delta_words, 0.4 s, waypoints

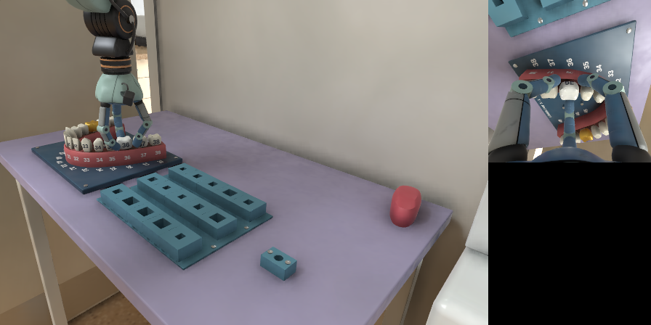R -257 268 717, 0 100 0, -100 0 0, 42, tips 0 -25 147, 20 12 147, -34 19 147. Base. Camera 335, 1 40 92, 100 -4 0

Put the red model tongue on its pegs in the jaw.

R up 11 open 1t500500500i501500500m500500500 B500500500
